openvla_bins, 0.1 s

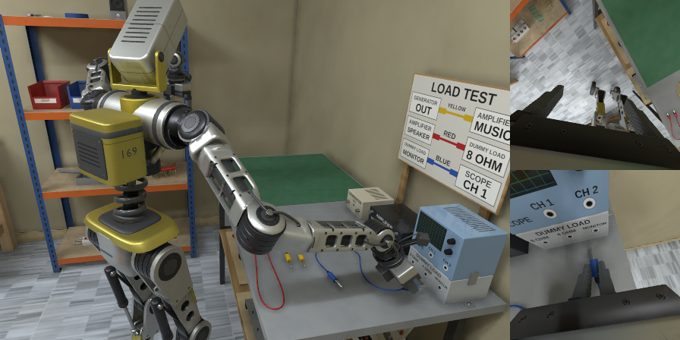R 399 297 871, 57 70 43, 22 37 -90, 14. L -313 -233 1379, -3 93 37, 81 24 -53, 110. Base. Camera 630, 3 -93 -37

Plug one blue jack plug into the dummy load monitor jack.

128 128 128 128 128 128 0 128 128 128 128 128 128 255 128 128 128
